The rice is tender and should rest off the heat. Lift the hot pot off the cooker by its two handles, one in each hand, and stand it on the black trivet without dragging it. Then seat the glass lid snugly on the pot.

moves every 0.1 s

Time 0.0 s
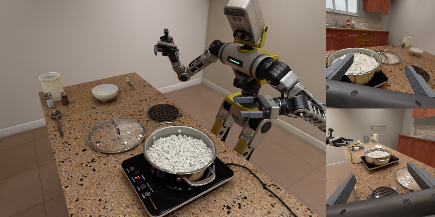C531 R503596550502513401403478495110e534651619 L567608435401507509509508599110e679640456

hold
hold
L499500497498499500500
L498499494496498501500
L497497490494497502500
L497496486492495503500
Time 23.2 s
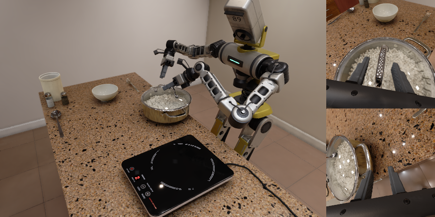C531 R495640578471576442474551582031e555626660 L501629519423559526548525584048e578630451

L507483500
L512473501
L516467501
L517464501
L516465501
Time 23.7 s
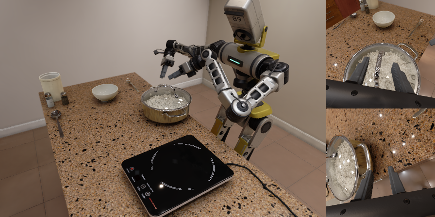C531 R495640578471576442474551582031e555626660 L509612519423559526548525584048e575622450

L513473501
L509482500
L505490500
hold
hold
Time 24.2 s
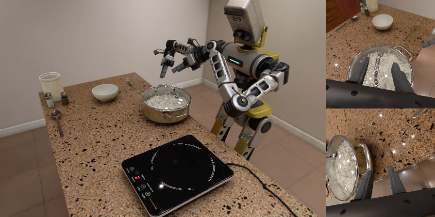C531 R495640578471576442474551582031e555626660 L512605519423559526548525584048e573616450

hold
hold
hold
hold
hold
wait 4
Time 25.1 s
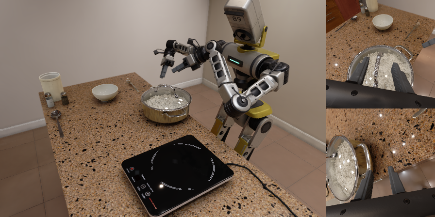C531 R495640578471576442474551582031e555626660 L512605519423559526548525584048e573616450

hold
hold
hold
hold
hold
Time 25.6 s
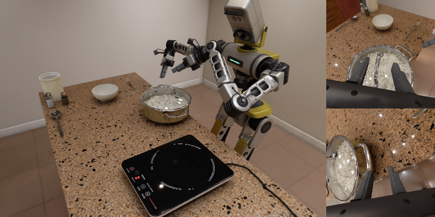C531 R495640578471576442474551582031e555626660 L512605519423559526548525584048e573616450

done
